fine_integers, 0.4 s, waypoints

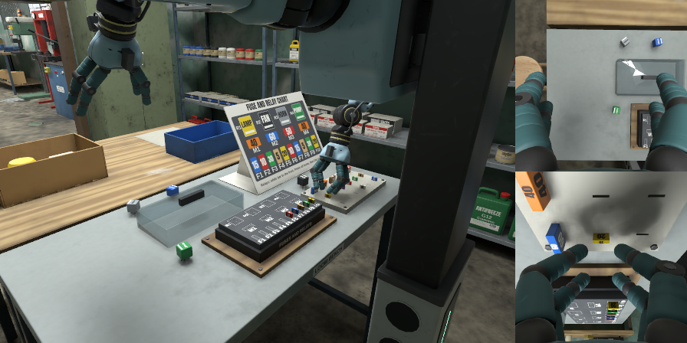R 241 -224 56, 0 38 -92, -100 0 0, 27, tips 19 -21 131, 19 22 131, -19 21 131, -19 -21 131. L 436 294 368, 45 0 -89, 0 -100 0, 112, tips 19 66 131, 19 -66 131, -19 -66 131, -19 66 131. Base. Camera -220 600 491, 62 -69 -38, -74 -67 0
24140,-22418,5611,-20098,20028,3954,2675,1856,-2140,13107,1857,2155,13096,-1857,2098,13101,-1857,-2132,13084,43609,29386,36782,30545,-4,7308,11170,1857,6610,13104,1857,-6606,13105,-1857,-6607,13105,-1857,6613,13102,0,0,0

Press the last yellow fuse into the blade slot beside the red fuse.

24175,-22301,4459,-20093,20031,3951,2670,1856,-2065,13039,1857,2193,13130,-1857,2131,13109,-1857,-2142,13079,43602,29372,36783,30540,-4,7312,11170,1857,6610,13105,1857,-6606,13105,-1857,-6607,13105,-1857,6614,13102,-5,-15,-1
